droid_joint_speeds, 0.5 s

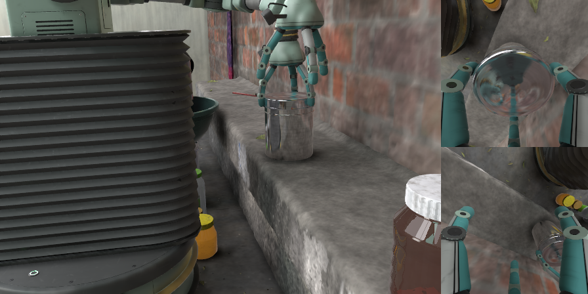R joints 91 36 -88 102 -126 113 119, 499 -166 639, 0 0 -100, 0 100 0, 142, tips 0 -82 147, 71 41 147, -71 41 147. L joints 86 16 -97 83 113 -96 -23, 547 49 548, 5 0 -100, 50 87 2, 130, tips 0 72 147, 64 -37 147, -62 -38 147. Torso joints 24. Camera 204 -1018 742, 14 95 -28, 99 -15 -4

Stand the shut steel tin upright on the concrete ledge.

[0.00, 0.00, 0.00, 0.00, 0.00, 0.00, 0.00, 0.00, 0.000, 0.000, 0.000, 0.000, 0.000, 0.000, 0.000, 0.000, 0.000, 0.00, 0.00, 0.00, -0.01, 0.00, 0.00, 0.00, 0.03, 0.000, 0.079, -0.002, 0.103, -0.061, 0.006, -0.101, -0.062, 0.007, 0.000]
